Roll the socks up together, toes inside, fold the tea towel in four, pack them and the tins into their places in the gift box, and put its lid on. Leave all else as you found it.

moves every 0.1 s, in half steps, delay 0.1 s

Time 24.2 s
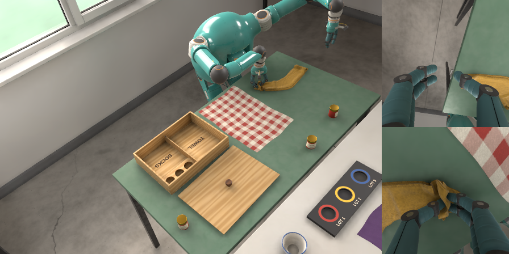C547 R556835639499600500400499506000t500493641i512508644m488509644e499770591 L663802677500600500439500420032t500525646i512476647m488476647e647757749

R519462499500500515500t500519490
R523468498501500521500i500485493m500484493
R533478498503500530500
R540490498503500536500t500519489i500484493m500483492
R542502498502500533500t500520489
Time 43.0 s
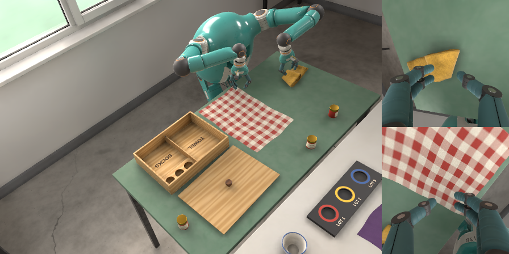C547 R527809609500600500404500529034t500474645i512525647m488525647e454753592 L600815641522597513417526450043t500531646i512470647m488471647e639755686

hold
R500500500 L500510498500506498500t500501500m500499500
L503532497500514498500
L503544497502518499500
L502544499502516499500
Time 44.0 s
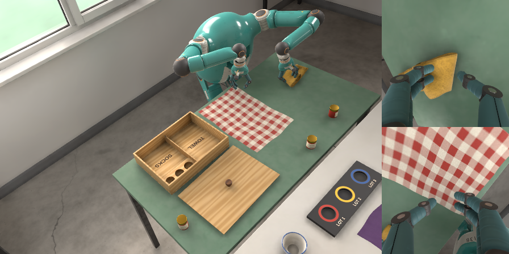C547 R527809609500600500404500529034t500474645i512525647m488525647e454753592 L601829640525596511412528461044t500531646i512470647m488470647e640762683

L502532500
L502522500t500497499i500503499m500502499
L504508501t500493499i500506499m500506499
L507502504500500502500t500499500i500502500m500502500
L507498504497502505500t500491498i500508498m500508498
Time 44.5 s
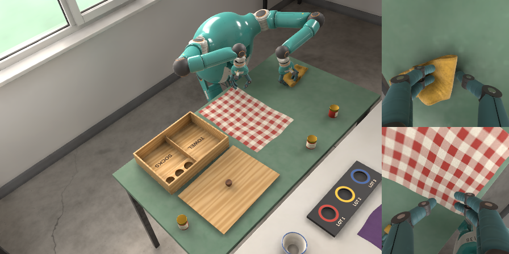C547 R527809609500600500404500529034t500474645i512525647m488525647e454753592 L601834640525596511412528461038t500528645i512474646m488472646e641766683

L508496502496502509500t500483494i500514496m500514496
L508496502496500509500t500473489i500522493m500522493
L505496503496500509500t500476490i500519493m500520494
L507496504496500509500t500484493i500515495m500515495
L508496502495500511500t500487495i500514496m500513496
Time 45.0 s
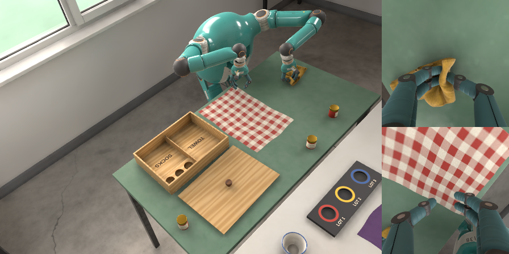C547 R527809609500600500404500529034t500474645i512525647m488525647e454753592 L603834641519598508410520461004t500509639i512488643m488487642e644766689

L508498502495500511500t500486495m500514496e510494525
L507498504498500510500i500515495
L507498504498500510500t500484493i500516494m500515495
L508498502496500509500t500483492i500517493m500516494
L507500504496500509500t500482491m500517493
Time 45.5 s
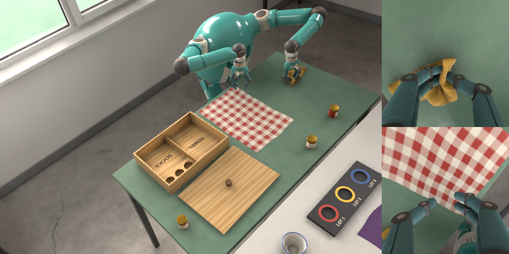C547 R527809609500600500404500529034t500474645i512525647m488525647e454753592 L605833642508600504409509460004t500509641i512489645m488488644e647765696

L507500504496500509500i500518492
L508498502496500509500t500481490m500517492
L506498501496500507500
hold
hold
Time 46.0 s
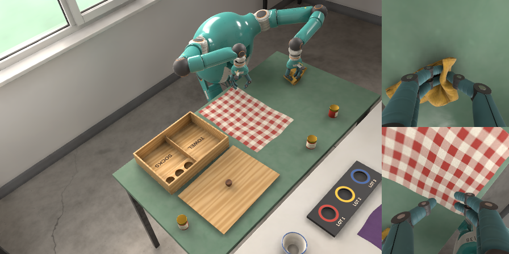C547 R527809609500600500404500529034t500474645i512525647m488525647e454753592 L606832643501600500408500460003t500509642i512489645m488489645e649766702

hold
L504482507499496504500
L510462517498492508500
L512454519496492507500
L512458519496490507500
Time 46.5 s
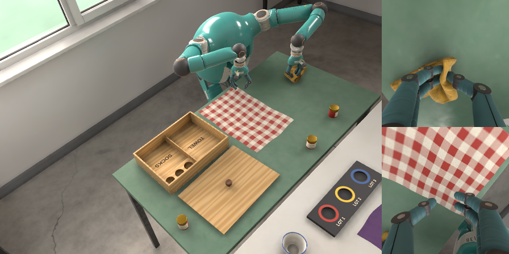C547 R527809609500600500404500529034t500474645i512525647m488525647e454753592 L607827645497600498410497457003t500509642i512489645m488489645e650764706

L516466525496486509500
L521474532493482513500
L523482539492478516500
L525488541492476516500
L527494542490476514500
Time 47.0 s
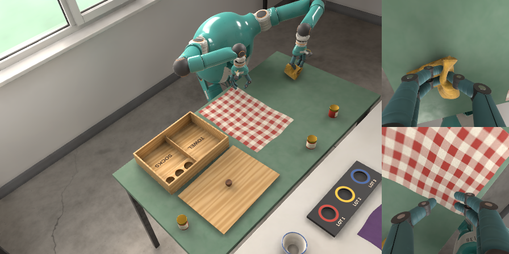C547 R527809609500600500404500529034t500474645i512525647m488525647e454753592 L612819653487599491419484443003t500509642i512489645m488489645e652761723

L527500542491478512500m500517492
L524508543491478510500
L525514541492478508500t500480489
L523518539494482507500
L520520534497484505500
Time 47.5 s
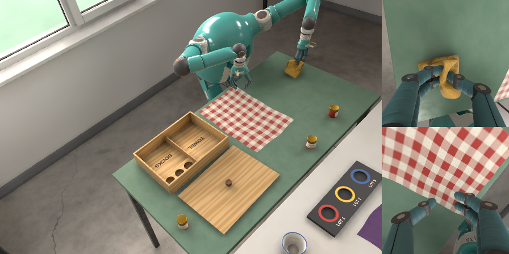C547 R527809609500600500404500529034t500474645i512525647m488525647e454753592 L619821664481596478435471430003t500509642i512490645m488489645e648759747

L517524529500488502500
L515526524500492500500t500481490
L510516517500494500500m500516493
L508506510t500482491i500516493
L507502506500500500500t500488495i500511496m500511496
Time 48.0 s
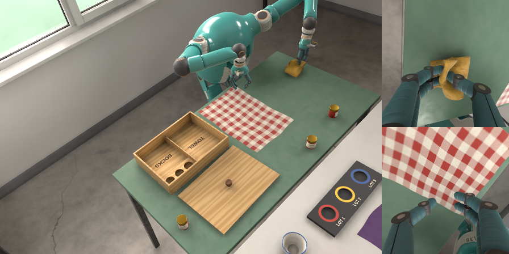C547 R527809609500600500404500529034t500474645i512525647m488525647e454753592 L622826671481595476442469424003t500509642i512490645m488489645e644757758

L507500506t500501500i500500499m500500499
L506500508t500511502i500491501m500492501
L506498508t500510503i500492501m500492502
L504496507t500516503i500486502m500486502
L505492505t500508502i500493501m500493501
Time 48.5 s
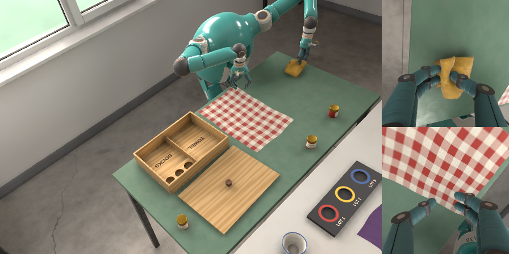C547 R527809609500600500404500529034t500474645i512525647m488525647e454753592 L624826673481595476442469425019t500518645i512483646m488483646e642757760

L503476505t500506500i500494500m500494500
L501460502502500499500
L492450490510500492500
L479450476520500485500
L469454461531500477500
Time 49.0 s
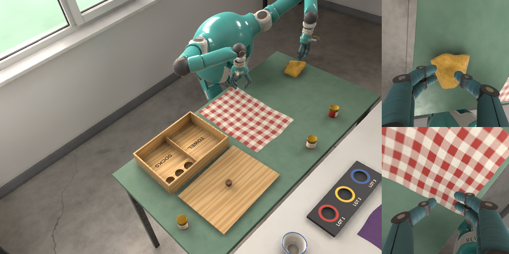C547 R527809610500600500404500529034t500474645i512525647m488525647e454753592 L623817672485597481441476423033t500526645i512476646m488475647e643756759

L468458457534500473500e539504347
L478474472523500481500
L492490492
hold
hold
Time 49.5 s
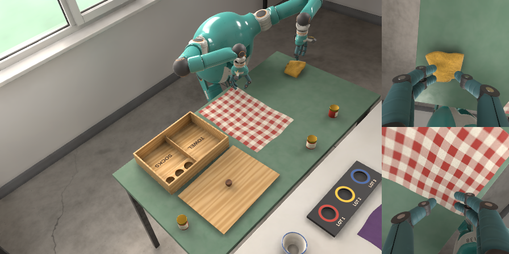C547 R527809609500600500404500529034t500474645i512525647m488525647e454753592 L619810666500600500439500421034t500526645i512475646m488475647e650757733

L500502500500500500500
hold
L500500500
hold
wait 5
R506500501500502500500t500499500i500501500m500501500 L502500499500496500500t500501500i500499500m500499500
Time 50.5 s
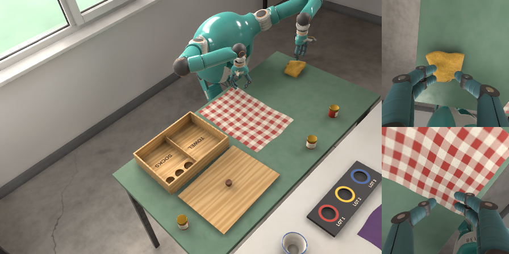C547 R527809609500600500404500529034t500474645i512525647m488525647e454753592 L619810666500600500439500421034t500526645i512475646m488475647e650757733

R542502506500512500500t500497500i500503500m500503500 L510500494500474500500t500503500i500497500m500497500
R580502512502520500500e583492488 L519502490500452500500
R597502514501524502500e603492491 L525504490502442500500
R597500516500524500500e603492499 L525502490502440500500
R595502516500524500500e597492506 L523500489500440500500
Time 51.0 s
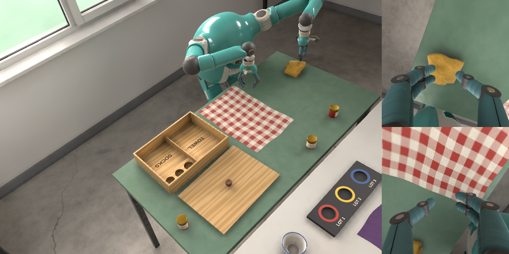C547 R541809612499600501409499541039t500471645i512527647m488528647e470752590 L622810664500600501465501406039t500529645i512473646m488473647e651758732

R595502516500524500500 L523502489500440500500
R597502516500524500500 L524504487502440500500
R597502516500524500500 L524502487502440500500
R597502516500524498500 L523502489500440500500
R595502516500524498500 L523502489500442500500
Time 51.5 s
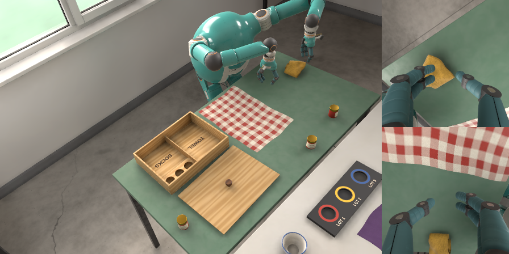C547 R565810616498600501419498559040t500471645i512528647m488528647e497751594 L628810661499600502516502401040t500529645i512472646m488472647e651758731

R595502516500524500500 L525502490500442500500
R589502514500522500500 L523500489500444500500
R555500510500514500500 L514500493500464500500
hold
hold
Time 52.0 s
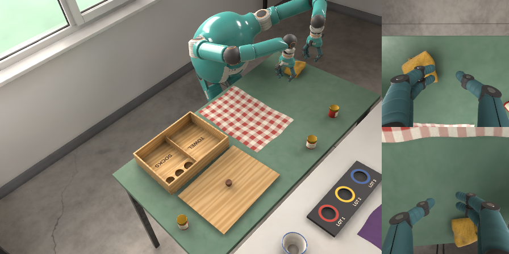C547 R590811621497600502434497575040t500471645i512528647m488528647e518753605 L635811659498600502565502424040t500529645i512472646m488472647e651759730

R499500498
hold
hold
hold
B500499500
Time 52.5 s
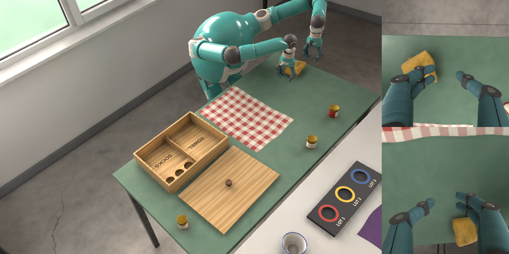C547 R590811620498600502434497575040t500471645i512528647m488528647e518753605 L635811659499600502566502425040t500529645i512472646m488472647e651759730

B500497500
B501494500
B501491500
B501487500
B501484500
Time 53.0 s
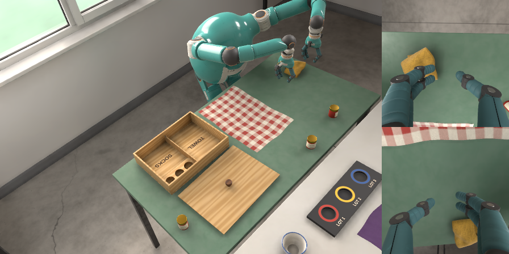C547 R589811619498600502434497575040t500471645i512528647m488528647e516753603 L633811657499600502566502425040t500529645i512472646m488472647e649759729

B502481500
B502479499
B502476499
B502474500
B502471500
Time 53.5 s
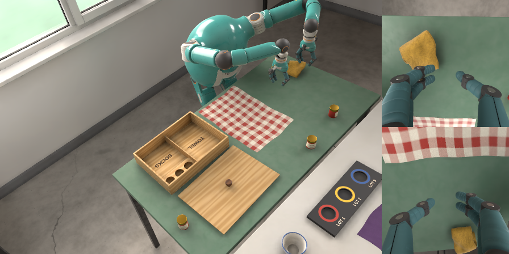C547 R578811612498600502434497575040t500471645i512528647m488528647e507753597 L623811650498600502565502424040t500529645i512472646m488472647e640759722

B503469500
B503467499
B503466499
B503465500
B503463500
